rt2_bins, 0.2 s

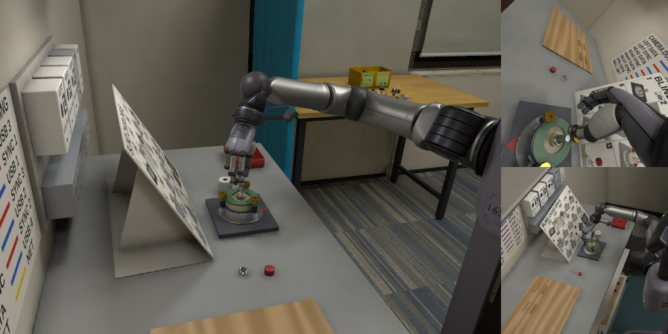R 417 -423 124, 0 0 -100, 82 57 0, 30, tips 12 18 105, 20 61 106, 6 60 106, -8 34 55. Base. Camera 872 263 546, -51 -74 -43, -83 56 4

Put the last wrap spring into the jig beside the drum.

0 149 162 128 128 128 134 159 128 128 128 128 128 128 128 128 128 128 128 128 128 128 128
